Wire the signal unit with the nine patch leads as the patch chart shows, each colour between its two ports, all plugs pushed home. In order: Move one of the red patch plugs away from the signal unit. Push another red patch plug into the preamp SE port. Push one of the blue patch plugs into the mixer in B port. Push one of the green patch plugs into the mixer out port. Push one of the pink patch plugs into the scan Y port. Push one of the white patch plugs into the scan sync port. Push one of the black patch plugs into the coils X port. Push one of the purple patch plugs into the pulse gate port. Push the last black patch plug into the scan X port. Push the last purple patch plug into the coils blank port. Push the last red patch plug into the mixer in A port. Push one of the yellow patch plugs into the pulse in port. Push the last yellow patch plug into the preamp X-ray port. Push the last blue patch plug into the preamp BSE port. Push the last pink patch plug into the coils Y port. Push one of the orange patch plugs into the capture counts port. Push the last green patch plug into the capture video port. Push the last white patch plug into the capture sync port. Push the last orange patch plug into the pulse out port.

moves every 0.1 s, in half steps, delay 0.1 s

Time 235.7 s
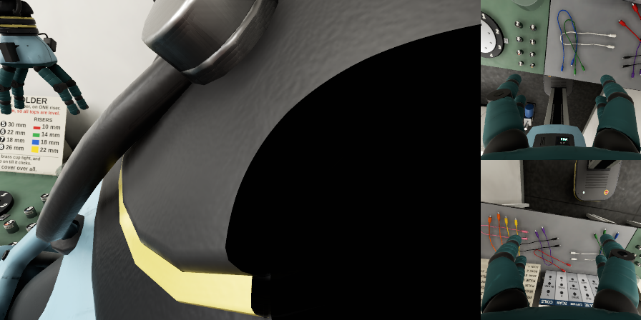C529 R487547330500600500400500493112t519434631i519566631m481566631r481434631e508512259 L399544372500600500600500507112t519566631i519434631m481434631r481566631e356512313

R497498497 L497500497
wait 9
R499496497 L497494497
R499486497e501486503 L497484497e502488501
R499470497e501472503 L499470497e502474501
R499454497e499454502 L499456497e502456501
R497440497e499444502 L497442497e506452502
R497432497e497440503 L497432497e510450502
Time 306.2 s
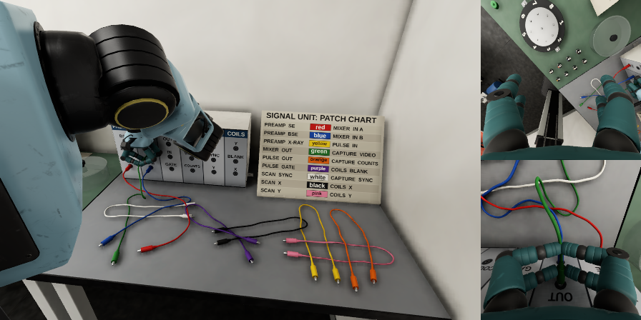C529 R420611426500600500400500508000t519495607i519506607m481511607r481489607e478561376 L335544383500600500569500573112t519566631i519434631m481434631r481566631e326484307

hold
R500498504
hold
R501498509
R502498511
R503498516
R502498518
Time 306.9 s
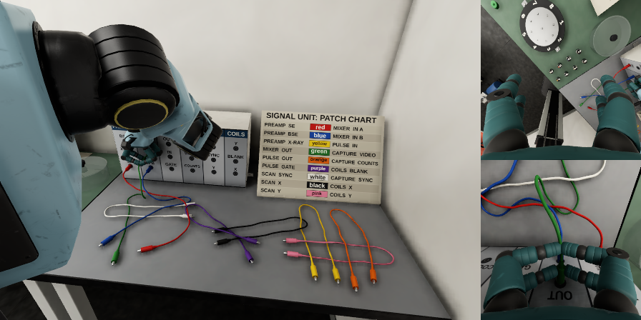C529 R420611427500600500400500507000t519495607i519506607m481511607r481489607e477561376 L335544383500600500569500573112t519566631i519434631m481434631r481566631e326485307

R504498518
R502500518
Rm500485488
hold
R502500507
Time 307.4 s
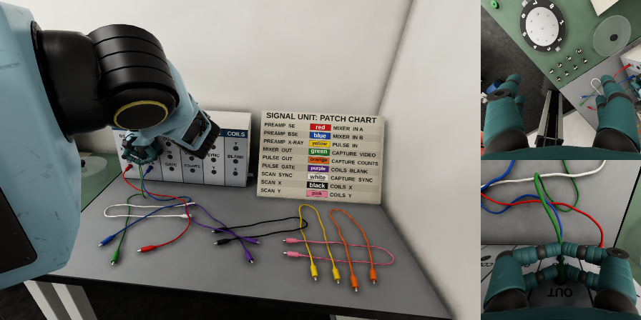C529 R420611429500600501400500508000t519495607i519506607m481511607r481489607e476560377 L335544382500600500569500573112t519566631i519434631m481434631r481566631e326485307

R502500501i500486488
R501500498
R502498494
hold
hold
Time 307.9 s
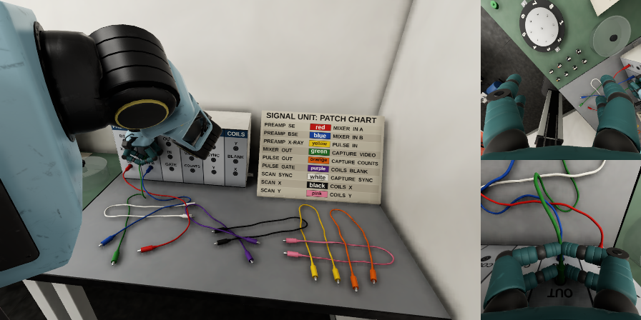C529 R420611428500600501400500508000t519495607i519506607m481511607r481489607e477561377 L335545383500600500569500573112t519566631i519434631m481434631r481566631e326485307

R500498496
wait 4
R500498494
hold
hold
hold
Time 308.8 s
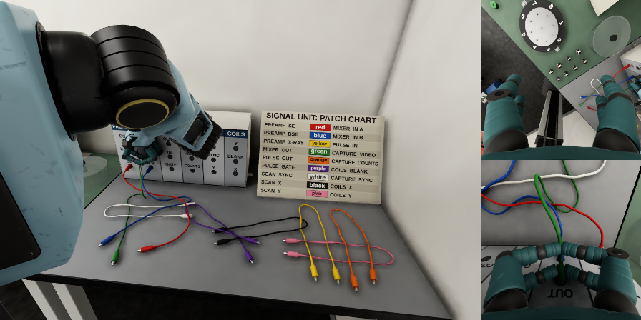C529 R420611428500600500400500507000t519495607i519505607m481511607r481489607e477561377 L335545383500600500569500573112t519566631i519434631m481434631r481566631e326484307

R500498496
Rt500503496i500492493m500490492r500510492
R499498497t500493500i500505499m500501498r500499498
Rt500488502i500514502m500509502r500491502
R499496497t500488502i500516502m500510502r500490502
R499492497t500488502i500513502m500509502r500491502
R500484496t500494501i500506501m500504501r500496501
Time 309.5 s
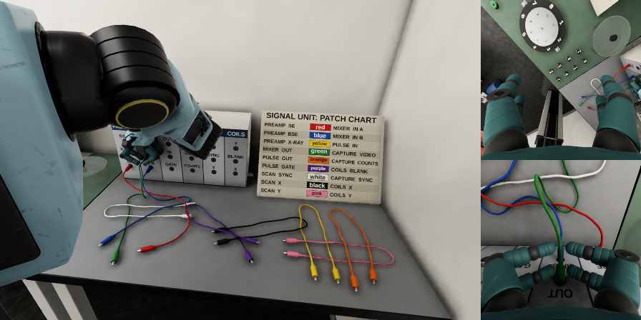C529 R420611428500600500400500507019t519483609i519518608m481519609r481481609e477561377 L335544383500600500569500573112t519566631i519434631m481434631r481566631e326484306

R500476494t500498500i500501500
R500466487
R505462474501498498500i500499500
R527466444499484497500r500501500
R553478413499468497500
